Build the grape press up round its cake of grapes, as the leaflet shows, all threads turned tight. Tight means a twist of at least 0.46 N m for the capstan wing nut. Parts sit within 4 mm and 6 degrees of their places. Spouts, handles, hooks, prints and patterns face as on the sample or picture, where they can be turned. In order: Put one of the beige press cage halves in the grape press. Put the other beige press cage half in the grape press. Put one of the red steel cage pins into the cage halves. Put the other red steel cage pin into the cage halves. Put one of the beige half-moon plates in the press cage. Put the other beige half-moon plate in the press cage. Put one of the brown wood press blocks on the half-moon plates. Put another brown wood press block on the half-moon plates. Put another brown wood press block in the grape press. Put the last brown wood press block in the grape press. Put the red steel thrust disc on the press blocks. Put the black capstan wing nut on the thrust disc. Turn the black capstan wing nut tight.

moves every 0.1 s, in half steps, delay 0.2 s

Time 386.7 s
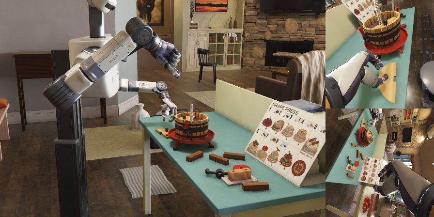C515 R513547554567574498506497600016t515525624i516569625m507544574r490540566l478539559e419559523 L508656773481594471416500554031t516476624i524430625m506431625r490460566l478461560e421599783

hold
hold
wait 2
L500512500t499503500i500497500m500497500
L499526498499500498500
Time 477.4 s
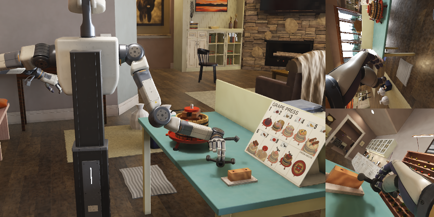C515 R569655621493563423494422437005t515538624i523558625m506559626r490543556l478541551e496618661 L335608773510578562401502513032t515477625i523430625m507429626r490460566l478461560e269558678

R528444588521472499500e466524537
R522444594522470501500
R517448597523468500500
R510452594524466502500
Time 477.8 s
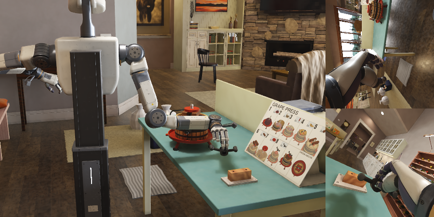C515 R575645638506573432505432427005t514538624i523558625m506559626r490543556l478541551e490622667 L335608773510578562401502513032t515477625i523430625m507429626r490460566l478461560e269558678

R506456592525466503500
R504456591524466504500
R500458589525468506500t501516494m500488494e492504510
R498460585523468507500
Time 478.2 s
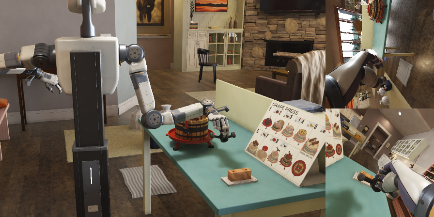C515 R578637657519584448524445420005t514538624i523558625m506559626r490543556l478541551e486624670 L335608773510578562401502513032t515477625i523430625m507429626r490460566l478461560e269558678

R495462580524468509500
R493464577522468510500
R489464574523466512500
R485464572522466513500e506502510
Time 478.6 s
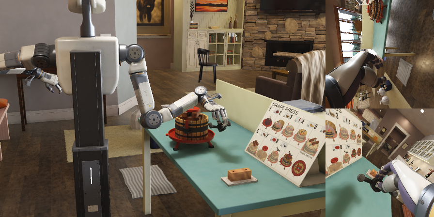C515 R577630674523592467545460420005t514538624i523557625m506559626r490543556l478541551e485625673 L335608773510578562401502513032t515477625i523430625m507429626r490460566l478461560e269558678

R483466569520468514500e511500510
R481466565519468516500e513498513
R479468562519468516500e513498518
R475468559519466519500e516498518
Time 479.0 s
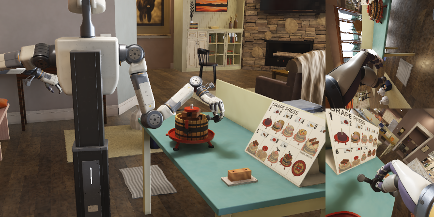C515 R574623689519597486566476429005t514538624i523557625m506559626r490543556l478541551e487625676 L335608773510578562401502513032t515477625i523430625m507429626r490460566l478461560e269558678

R473468556519466519500e520498521
R472466554517468520500
R468468552514468520500
R469470549512468521500e511500573
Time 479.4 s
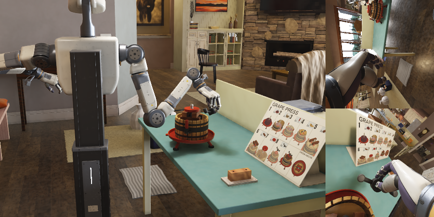C515 R568617701508600501583494444005t514538624i523557625m506559626r490543556l478541551e491624680 L335608773510578562401502513032t515477625i523430625m507429626r490460566l478461560e269558678

R469472542512470521500m499487493e488502643
R469474542511472522500e476488692
R467474541508470521500e476462704
R462474542506468522500e482434698
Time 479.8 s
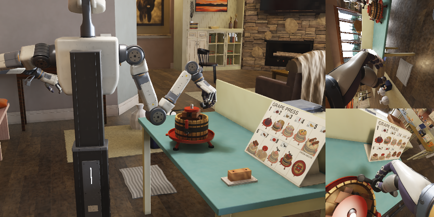C515 R561612711493599510592510463005t514538624i523557625m506559626r490543556l478541551e490624704 L335608773510578562401502513032t515477625i523430625m507429626r490460566l478461560e269558678

R461472540507466524500e489412682
R460472538506468525500e494398656
R461474540503466524500e493396628
R461482540501468525500e491408597
